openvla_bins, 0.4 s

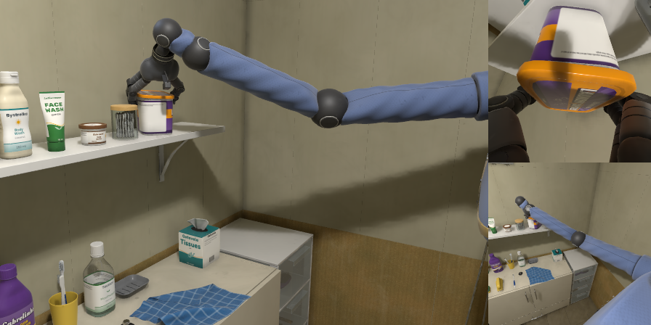R -285 -198 1315, -31 55 78, -91 7 -42, 97, tips 0 -61 176, 15 59 178, -15 59 178. Camera 717, 2 -98 -22

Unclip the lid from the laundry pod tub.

128 128 128 128 128 128 170 128 111 128 128 146 129 128 144 128
